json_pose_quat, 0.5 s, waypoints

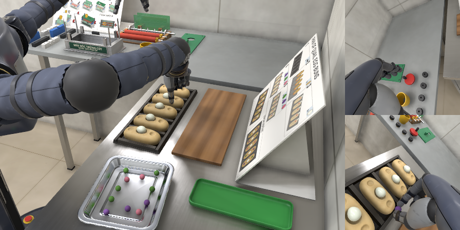R 538 -120 90, -1 0 -100, 34 94 -1, 0, tips 15 34 125, 16 56 126, 6 43 69, -10 41 61, -21 40 55. L 501 280 254, 0 0 -100, -100 0 0, 96, tips 15 12 123, 21 -106 124, 4 -106 125, -13 -107 122, -28 -104 102. Camera 291 -941 605, 24 79 -56, 96 -30 -1
{"right": {"position": [0.538, -0.120, 0.090], "rotation": [0.006, -0.173, -0.985, 0.002], "gripper": 0.000, "thumb": [0.015, 0.034, 0.125], "index": [0.016, 0.056, 0.126], "middle": [0.006, 0.043, 0.069], "ring": [-0.010, 0.041, 0.061], "little": [-0.021, 0.040, 0.055]}, "left": {"position": [0.501, 0.280, 0.254], "rotation": [0.000, 0.708, -0.707, -0.001], "gripper": 0.096, "thumb": [0.015, 0.012, 0.123], "index": [0.021, -0.106, 0.124], "middle": [0.004, -0.106, 0.125], "ring": [-0.013, -0.107, 0.122], "little": [-0.028, -0.104, 0.102]}}

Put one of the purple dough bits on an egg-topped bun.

{"right": {"position": [0.606, -0.016, 0.087], "rotation": [0.000, -0.191, -0.982, 0.000], "thumb": [0.016, 0.041, 0.123], "index": [0.017, 0.050, 0.124]}, "left": {"rotation": [0.001, 0.708, -0.706, -0.001]}}
